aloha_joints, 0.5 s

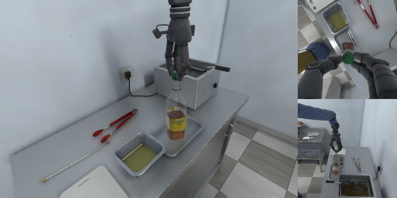R joints 118 20 -121 95 -66 24 -166, 818 -65 325, 1 1 -100, 86 -52 0, 25, tips 0 -25 176, 15 25 177, -15 22 178. Torso joints 875. Camera 503 351 551, 64 -54 -54, -68 -73 -8
[2.059, 0.343, -2.120, 1.651, -1.156, 0.416, -2.897, 0.17, 0.000, -0.025, 0.176, 0.015, 0.025, 0.177, -0.015, 0.022, 0.178, 0.875]

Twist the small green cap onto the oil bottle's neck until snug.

[2.061, 0.338, -2.124, 1.648, -1.160, 0.415, -2.905, 0.07, 0.000, -0.012, 0.171, 0.015, 0.016, 0.174, -0.015, 0.011, 0.175, 0.875]
